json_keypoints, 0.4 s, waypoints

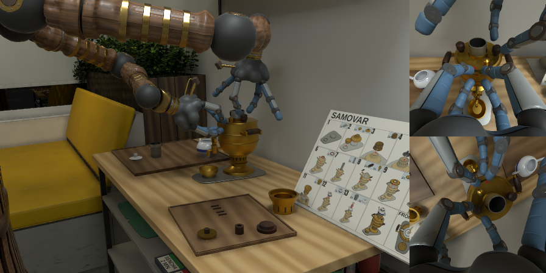R 760 -39 248, -7 19 -98, 96 29 -1, 34, tips 0 -27 179, 146 0 157, 0 27 178, -146 0 158. L 685 16 195, 90 -1 -43, 30 -71 64, 30, tips 0 24 179, 25 0 179, 0 -25 179, -25 0 179. Base. Camera 38 -1150 451, 44 87 -22, 89 -46 -4
{"right": {"points": [768.2, -61.7, 365.2, 733.8, -46.6, 248.1, 785.7, -30.7, 247.4], "thumb": [0.0, -27.0, 178.7], "index": [146.2, 0.1, 157.2], "middle": [-0.4, 26.8, 178.4], "ring": [-145.8, 0.0, 157.8]}, "left": {"points": [576.6, 17.4, 247.1, 692.1, -1.3, 210.8, 677.3, 33.9, 179.3], "thumb": [0.0, 24.4, 178.7], "index": [24.6, -0.4, 178.6], "middle": [0.1, -24.7, 178.6], "ring": [-24.9, 0.0, 178.5]}, "base": [0.0, 0.0, 0.000]}

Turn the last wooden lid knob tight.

{"right": {"points": [768.2, -60.9, 346.8, 738.5, -43.9, 229.6, 782.1, -30.5, 229.3], "thumb": [0.0, -22.0, 178.7], "index": [146.1, 0.2, 157.3], "middle": [-0.4, 22.8, 178.4], "ring": [-145.6, 0.0, 158.1]}, "left": {"points": [577.8, 17.7, 245.9, 693.1, -1.3, 208.9, 678.1, 33.9, 177.4], "thumb": [0.0, 25.0, 179.2], "index": [21.0, -3.0, 177.2], "middle": [0.5, -25.2, 178.6], "ring": [-25.0, 0.0, 178.5]}}
